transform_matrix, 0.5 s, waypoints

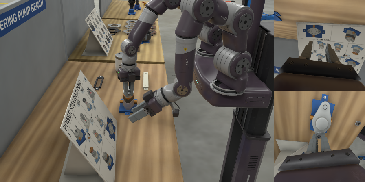R 449 -16 102, 0 0 -100, -93 -36 0, 15. L 414 247 148, 75 -13 -65, 17 99 0, 45. Base. Camera 394 1160 729, 1 -89 -46, -100 -3 2
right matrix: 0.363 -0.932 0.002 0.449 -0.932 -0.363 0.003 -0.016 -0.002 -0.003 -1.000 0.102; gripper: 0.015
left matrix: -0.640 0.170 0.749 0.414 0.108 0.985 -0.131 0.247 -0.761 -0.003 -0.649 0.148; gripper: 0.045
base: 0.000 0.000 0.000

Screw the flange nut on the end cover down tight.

right matrix: -0.312 -0.950 0.009 0.454 -0.950 0.312 0.007 -0.016 -0.009 -0.007 -1.000 0.101; gripper: 0.000
left matrix: -0.640 0.170 0.749 0.413 0.108 0.985 -0.131 0.247 -0.761 -0.003 -0.649 0.148
